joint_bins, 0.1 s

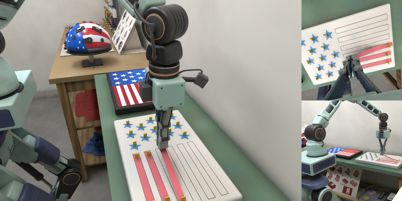R joints 9 41 -35 95 27 54 -54, 467 -290 88, 0 0 -100, 0 -100 0, 0. Torso joints 343. Base. Camera 331 -677 442, 23 84 -50, 96 -27 -1

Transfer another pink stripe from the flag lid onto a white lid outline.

128 128 128 128 128 127 128 0 128 128 128 128
